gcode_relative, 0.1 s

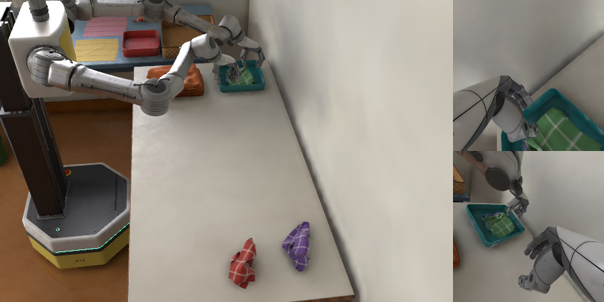R 748 -20 166, 0 0 -100, 91 42 0, 44, tips 14 21 134, 25 81 135, 6 80 135, -11 81 131. L 910 193 90, 3 0 -100, -99 11 -3, 42, tips 14 -22 134, 25 -80 135, 6 -80 135, -11 -80 131. Base. Camera 499 -1682 1288, 12 73 -68, 99 -14 2

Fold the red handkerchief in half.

T2 G91 G1 X-6.1 Y2.5 Z7.4 A0.1 B0.1 C0.0 S42.2
